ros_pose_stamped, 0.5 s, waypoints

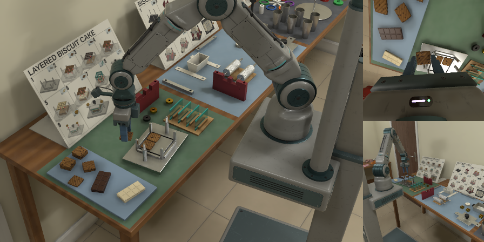R 514 231 928, 1 1 -100, 31 -95 0, 39. Base. Camera -145 1244 1982, 32 -70 -64, -91 -42 1
pose: {position: {x: 0.5141, y: 0.2310, z: 0.9275}, orientation: {x: -0.988, y: -0.156, z: -0.005, w: 0.003}}
gripper: {position: 0.0391}
base: {forward: 0.0000, left: 0.0000, turn_left: 0.000}

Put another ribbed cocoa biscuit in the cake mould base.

pose: {position: {x: 0.4384, y: 0.1604, z: 0.9024}, orientation: {x: -1.000, y: 0.002, z: 0.000, w: 0.001}}
gripper: {position: 0.0342}
base: {forward: 0.0001, left: 0.0000, turn_left: -0.001}
